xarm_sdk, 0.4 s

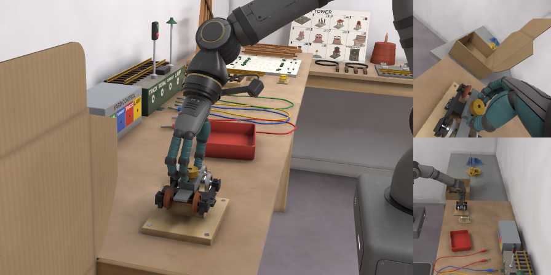R 456 162 89, 0 0 -100, 24 97 0, 38, tips 12 14 104, 18 65 106, 3 64 105. Base. Camera 274 865 404, 21 -92 -34, -97 -23 5
arm.set_servo_cartesian([456.3, 161.8, 89.0, -179.8, 0.0, 166.1])
arm.set_gripper_position(401)
arm.move_thumb(12.3, 14.2, 104.3)
arm.move_index(17.8, 65.2, 105.8)
arm.move_middle(2.9, 64.5, 105.1)
base.move(0.0, 0.0, 0.0)

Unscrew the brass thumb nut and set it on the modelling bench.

arm.set_servo_cartesian([455.9, 160.8, 88.6, -180.0, 0.1, 122.7])
arm.set_gripper_position(404)
arm.move_thumb(12.5, 14.0, 104.3)
arm.move_index(17.8, 65.8, 105.7)
arm.move_middle(3.0, 64.5, 105.1)
base.move(-0.2, 0.1, 0.0)
